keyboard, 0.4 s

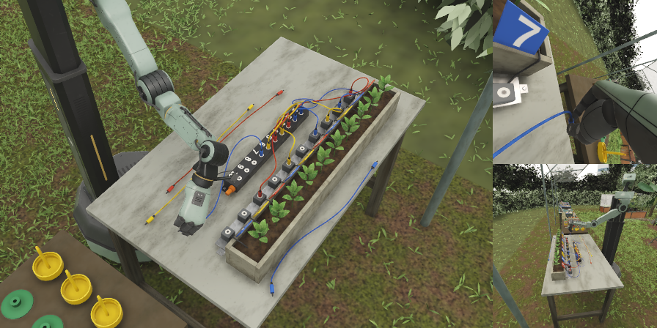R -186 1364 863, -45 89 1, -5 -1 -100, 0, tips 19 44 148, 21 70 150, 8 54 77, -13 51 68. Base. Camera 2270, 0 77 63, 100 0 0

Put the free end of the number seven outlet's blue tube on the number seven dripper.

> d44 r12 s11 k4 e18 l21 thumb 0 1 -1 index 1 -1 0 ring 0 1 -1
